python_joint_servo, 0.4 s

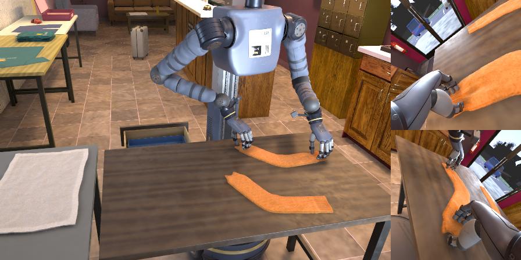R joints -50 23 -33 129 -31 -39 29, 174 -89 149, 7 3 -100, 92 38 7, 40, tips 14 18 124, 21 73 125, 4 73 125, -12 73 122, -27 76 109. L joints -7 28 -33 116 -2 -63 36, 397 148 148, 0 0 -100, -99 14 0, 28, tips 15 -25 124, 21 -69 125, 4 -69 125, -12 -69 122, -27 -72 109. Torso joints 785. Base. Camera 1184 -951 885, -76 46 -46, 50 86 2
right.servo_j([-0.865, 0.402, -0.574, 2.254, -0.549, -0.679, 0.515])
right.gripper.move(0.040)
right.move_thumb(0.014, 0.018, 0.124)
right.move_index(0.021, 0.073, 0.125)
right.move_middle(0.004, 0.073, 0.125)
right.move_ring(-0.012, 0.073, 0.122)
right.move_little(-0.027, 0.076, 0.109)
left.servo_j([-0.114, 0.492, -0.577, 2.020, -0.027, -1.092, 0.636])
left.gripper.move(0.028)
left.move_thumb(0.015, -0.025, 0.124)
left.move_index(0.021, -0.069, 0.125)
left.move_middle(0.004, -0.069, 0.125)
left.move_ring(-0.012, -0.069, 0.122)
left.move_little(-0.027, -0.072, 0.109)
torso.move(0.785)
base.move(0.000, 0.000, 0.000)

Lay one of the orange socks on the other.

right.servo_j([-0.853, 0.396, -0.570, 2.236, -0.553, -0.655, 0.522])
right.gripper.move(0.018)
right.move_thumb(0.015, 0.023, 0.124)
right.move_index(0.021, 0.065, 0.125)
right.move_middle(0.004, 0.065, 0.125)
right.move_ring(-0.012, 0.065, 0.122)
right.move_little(-0.027, 0.069, 0.109)
left.servo_j([-0.113, 0.492, -0.578, 2.015, -0.022, -1.093, 0.635])
left.gripper.move(0.018)
left.move_thumb(0.015, -0.030, 0.124)
left.move_index(0.021, -0.063, 0.125)
left.move_middle(0.004, -0.062, 0.125)
left.move_ring(-0.012, -0.061, 0.122)
left.move_little(-0.027, -0.065, 0.110)
